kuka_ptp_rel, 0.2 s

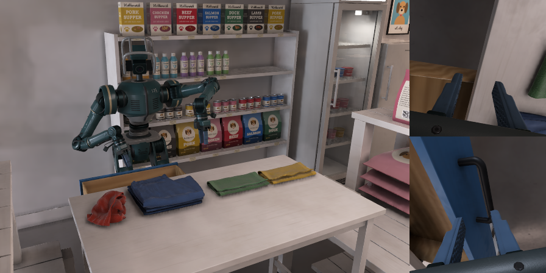R joints -9 33 -15 141 -153 90 -55, 334 -183 884, 41 21 -88, -91 0 -42, 36. L joints 110 29 -114 78 -77 74 -45, 581 175 1051, 18 1 -98, 98 0 18, 42. Torso joints 432. Base. Camera 2247 -676 1723, -84 43 -33, 45 89 1

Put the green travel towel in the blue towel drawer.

R: PTP_REL {A1 12.44, A2 0.64, A3 -5.74, A4 -2.44, A5 4.97, A6 10.39, A7 6.51}
R: GRIP(37.3)
L: PTP_REL {A1 0.04, A2 0.05, A3 -0.02, A4 0.13, A5 -0.04, A6 -0.02, A7 0.09}
